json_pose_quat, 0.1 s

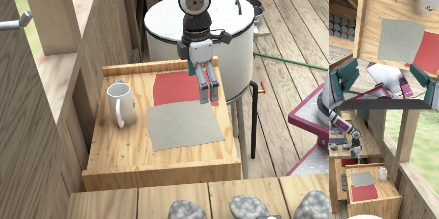R 628 -266 966, 0 1 -100, -50 -86 -1, 120. Camera 1289 338 1590, -52 -60 -61, -69 71 -10
{"arm": {"position": [0.628, -0.266, 0.966], "rotation": [0.005, -0.966, 0.260, -0.001], "gripper": 0.120}}

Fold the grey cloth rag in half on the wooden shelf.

{"arm": {"position": [0.620, -0.306, 0.932], "rotation": [0.003, -0.955, 0.298, -0.005]}}
